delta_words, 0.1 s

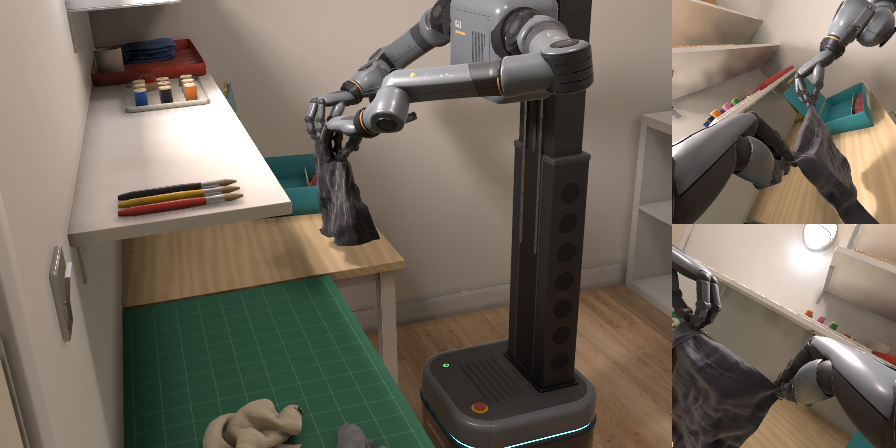R -71 509 1848, -36 84 -40, -77 -51 -38, 0, tips 15 43 124, 24 50 125, 6 50 125, -13 47 121. L -22 507 1650, -29 91 31, 64 42 -64, 0, tips 14 -46 120, 24 -54 124, 6 -56 125, -13 -50 121. Base. Camera 1581, -2 38 93, 100 6 0

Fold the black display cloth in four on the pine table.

R left 1 up 3 near 1 tipaway 0t506529487i498484493m500491496r499500500 L down 5 away 1 tipright 1t505483492i499512494m500508496r500500500 B500500500
